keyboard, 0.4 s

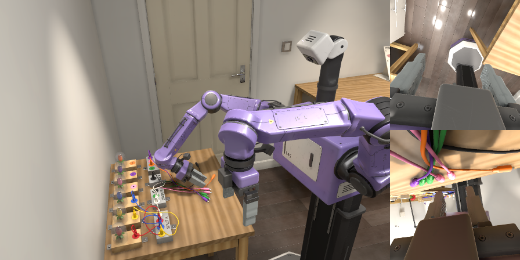R -11 833 1055, 82 56 -14, 16 0 99, 36. L 78 500 534, 0 100 0, -36 0 93, 94. Base. Camera 882, -3 47 88, 100 6 0

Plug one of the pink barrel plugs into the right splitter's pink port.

R> d7 f22 i1 x17
